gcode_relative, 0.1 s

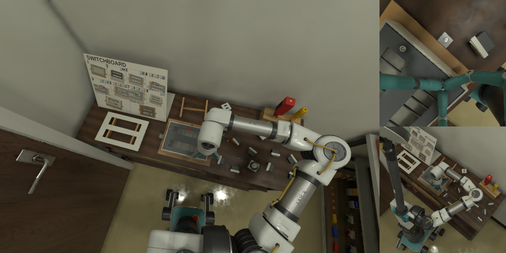R 449 -54 36, 0 0 -100, -100 -6 0, 3, tips 0 -8 166, 7 4 167, -7 4 167. Base. Camera 273 -1 861, 36 4 -93, 9 -100 0

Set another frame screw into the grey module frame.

G91 G1 X0.0 Y0.0 Z0.0 A0.0 B0.0 C0.0 S0.0
M100 (thumb) 0.0 -1.1 1.1
M100 (index) 2.0 0.0 1.0
M100 (middle) -3.9 1.7 1.8
